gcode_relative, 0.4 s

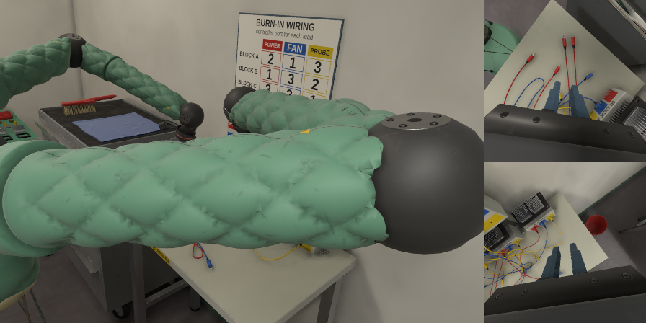R 663 -279 1107, 41 -16 -90, -38 -92 -1, 20. L 695 221 954, -14 27 -95, 90 44 0, 20. Base. Camera 69 -782 1476, 64 66 -39, 74 -67 6

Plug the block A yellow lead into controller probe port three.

T1 G91 G1 X-43.6 Y-80.2 Z-11.7 A0.3 B0.6 C-7.8 S19.5
T2 G91 G1 X22.3 Y-39.4 Z-55.7 A-1.4 B-0.9 C20.5 S19.8
